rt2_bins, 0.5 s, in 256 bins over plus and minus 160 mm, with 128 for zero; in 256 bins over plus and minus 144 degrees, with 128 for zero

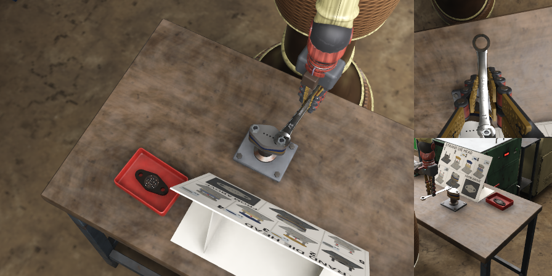R 452 -52 130, -1 -1 -100, 46 89 -2, 17. Camera 1139 -166 1356, -41 -8 -91, -15 99 -2

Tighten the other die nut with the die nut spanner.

0 151 155 128 128 128 110 255
